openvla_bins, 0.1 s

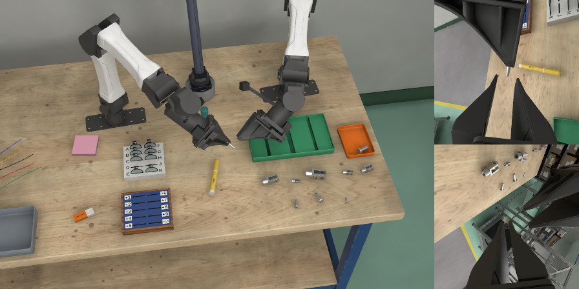R 25 -10 1540, 77 58 27, 64 -71 -30, 8. L 66 -26 1534, -64 75 17, -5 -26 96, 26. Camera 1394, -2 -61 -79

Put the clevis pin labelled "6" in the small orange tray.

128 128 128 128 128 128 0 126 132 130 131 127 129 87
